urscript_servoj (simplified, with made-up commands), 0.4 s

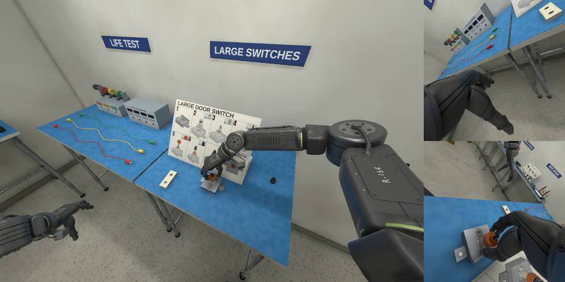R joints 92 40 -112 97 116 -41 -48, 501 -89 62, 0 -2 -100, 3 100 -2, 32, tips 13 17 104, 20 62 105, 5 62 105, -8 35 54, -18 33 49. L joints -11 103 -26 123 32 -27 74, 416 385 36, 0 0 -100, -100 0 0, 81, tips 13 10 103, 18 -89 104, 3 -90 105, -11 -90 102, -24 -88 86. Torso joints 731. Base. Head -10 40. Camera 150 -28 566, 75 -13 -65, -17 -99 -1
right: servoj([1.6133, 0.6909, -1.9480, 1.6848, 2.0262, -0.7234, -0.8293])
right: rq_move(153)
right: set_thumb([0.013, 0.017, 0.104])
right: set_index([0.020, 0.062, 0.105])
right: set_middle([0.005, 0.062, 0.105])
right: set_ring([-0.008, 0.035, 0.054])
right: set_little([-0.018, 0.033, 0.049])
left: servoj([-0.1970, 1.8007, -0.4598, 2.1459, 0.5549, -0.4754, 1.2854])
left: rq_move(0)
left: set_thumb([0.013, 0.010, 0.103])
left: set_index([0.018, -0.089, 0.104])
left: set_middle([0.003, -0.090, 0.105])
left: set_ring([-0.011, -0.090, 0.102])
left: set_little([-0.024, -0.088, 0.086])
set_torso([0.731])
set_base([0.000, 0.000, 0.0000])
set_head([-0.1728, 0.6983])

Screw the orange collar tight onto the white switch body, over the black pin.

right: servoj([1.5181, 0.5536, -1.8088, 1.4132, 2.2312, -1.1768, -1.5076])
right: rq_move(152)
right: set_thumb([0.013, 0.016, 0.104])
right: set_index([0.020, 0.061, 0.105])
right: set_ring([-0.008, 0.034, 0.055])
left: servoj([-0.1874, 1.8076, -0.4696, 2.1512, 0.5524, -0.4737, 1.2924])
set_torso([0.730])
set_head([-0.1741, 0.6983])
